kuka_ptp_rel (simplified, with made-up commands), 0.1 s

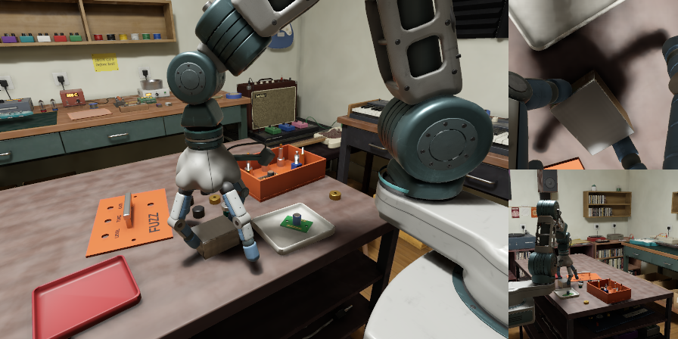R joints 7 -56 12 120 0 47 -51, 435 230 917, 0 0 -100, -19 98 0, 65, tips 0 -42 157, 97 0 156, 0 42 157, -98 0 155. Torso joints 584. Base. Camera 29 404 1222, 77 -50 -41, -55 -83 -3

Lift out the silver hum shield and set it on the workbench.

GRIP(50.8)
SET_thumb({thumb_x 0.0, thumb_y -16.6, thumb_z 6.9})
SET_middle({middle_x 0.0, middle_y 24.9, middle_z 12.9})
